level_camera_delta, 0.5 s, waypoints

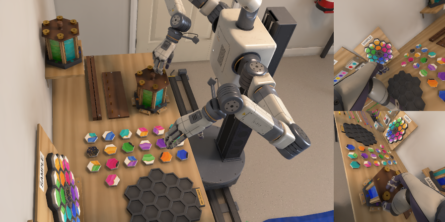R 95 1023 1180, 0 100 1, -64 1 -77, 35, tips 15 22 124, 24 72 125, 6 72 125, -10 40 66, -21 39 60. L 155 889 688, 0 100 0, 98 0 21, 96, tips 15 12 123, 21 -106 124, 4 -106 125, -13 -107 122, -28 -104 102. Base. Camera 1197, 8 74 67, 99 -11 0

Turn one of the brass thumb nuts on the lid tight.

R498500500500408500501t500500500i500500500m500500500r500500499l500500500 L500500500500500500500 B500500500
